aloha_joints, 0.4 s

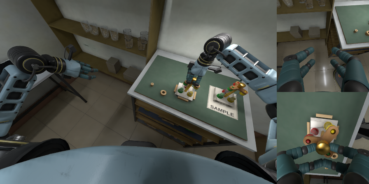R joints 68 55 -62 99 -100 100 57, 490 -273 130, 1 2 -100, -96 29 0, 20, tips 19 -18 108, 19 19 108, -19 5 102, -19 -5 102. L joints -2 60 16 133 -107 78 -87, 461 277 203, 58 -34 -75, -50 -86 0, 43, tips 19 29 131, 19 -30 131, -19 -29 131, -19 29 131. Torso joints 725. Base. Camera 123 4 552, 54 3 -84, 6 -100 0
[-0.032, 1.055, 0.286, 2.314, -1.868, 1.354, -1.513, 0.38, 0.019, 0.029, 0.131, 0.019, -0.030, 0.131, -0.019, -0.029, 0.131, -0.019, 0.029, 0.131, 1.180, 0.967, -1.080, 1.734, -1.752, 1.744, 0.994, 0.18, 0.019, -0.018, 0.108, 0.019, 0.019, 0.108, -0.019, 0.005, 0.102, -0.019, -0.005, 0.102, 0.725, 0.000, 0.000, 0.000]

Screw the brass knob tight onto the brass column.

[-0.037, 1.052, 0.288, 2.314, -1.871, 1.352, -1.516, 0.38, 0.019, 0.030, 0.131, 0.019, -0.029, 0.131, -0.019, -0.029, 0.131, -0.019, 0.029, 0.131, 1.189, 0.957, -1.082, 1.694, -1.759, 1.741, 1.521, 0.05, 0.019, -0.002, 0.096, 0.019, -0.005, 0.089, -0.019, -0.003, 0.095, -0.019, 0.003, 0.095, 0.727, 0.000, 0.000, 0.000]
